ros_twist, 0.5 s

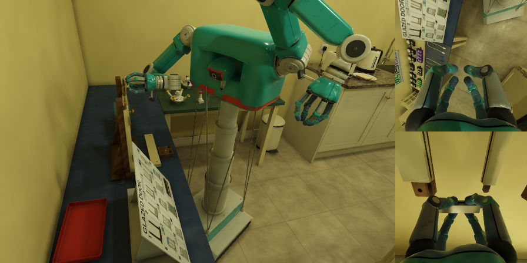R 405 -301 1164, 86 -50 2, 36 65 67, 22, tips 0 -18 122, 18 0 122, 0 18 122, -18 0 122. L 274 442 1260, 30 -15 -94, -81 -56 -16, 19, tips 0 16 123, 17 0 123, 0 -16 123, -17 0 123. Base. Camera 940 607 1585, -63 -55 -55, -69 72 7

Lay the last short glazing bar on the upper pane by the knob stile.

right_twist: {linear: {x: 0.031, y: -0.015, z: -0.048}, angular: {x: -0.03, y: 0.00, z: -0.03}}
right_gripper: {position: 0.007}
right_thumb: {thumb_x: 0.000, thumb_y: 0.000, thumb_z: 0.000}
right_index: {index_x: -0.002, index_y: 0.000, index_z: 0.000}
right_middle: {middle_x: 0.000, middle_y: 0.000, middle_z: 0.000}
right_ring: {ring_x: 0.000, ring_y: 0.000, ring_z: 0.002}
left_twist: {linear: {x: 0.000, y: 0.000, z: 0.000}, angular: {x: 0.00, y: 0.00, z: 0.00}}
left_gripper: {position: 0.019}
left_thumb: {thumb_x: 0.000, thumb_y: 0.000, thumb_z: 0.000}
left_index: {index_x: 0.000, index_y: 0.000, index_z: 0.000}
left_middle: {middle_x: 0.000, middle_y: 0.000, middle_z: 0.000}
left_ring: {ring_x: 0.000, ring_y: 0.000, ring_z: 0.000}
cmd_vel: {linear: {x: 0.000, y: 0.000}, angular: {z: 0.000}}
